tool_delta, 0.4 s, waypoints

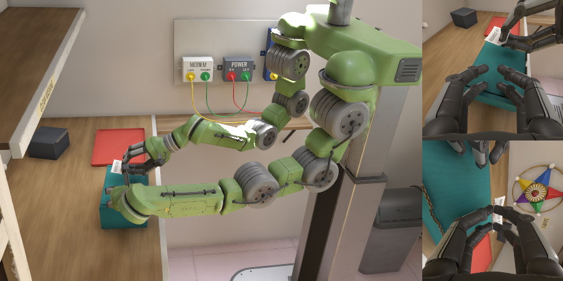R -229 718 1050, -85 52 -9, -52 -85 -5, 0, tips 19 -4 147, 18 7 146, -18 6 145, -18 -6 146. L -223 740 942, -33 51 79, 93 3 37, 14, tips 18 15 147, 18 -15 147, -18 -16 147, -18 15 147. Base. Camera 851, 2 50 86, 100 -5 0

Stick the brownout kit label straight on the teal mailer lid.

R527485483501501499500t500510495i500490496m500492496r500513493 L497500502500499499501t500501500i500500500m500499501r500500500 B500500500
